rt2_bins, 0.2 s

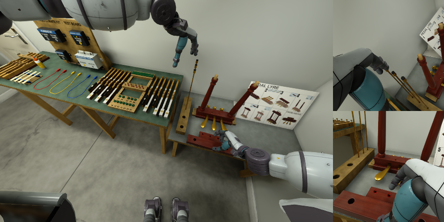R 433 -305 97, 18 44 -88, 96 -26 6, 47, tips 22 12 153, 22 104 155, 9 54 93. L 711 -72 496, 4 -6 -100, -72 70 -7, 119, tips 21 14 152, 34 -130 154, 9 -130 155. Base. Camera 155 3 790, 59 2 -81, 3 -100 0

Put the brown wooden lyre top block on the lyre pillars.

0 129 129 118 128 128 128 154 128 128 128 128 128 128 128 128 128 128 128 128 128 128 128 15 128 120 130 128 133 129 128 131 128 128 128 128
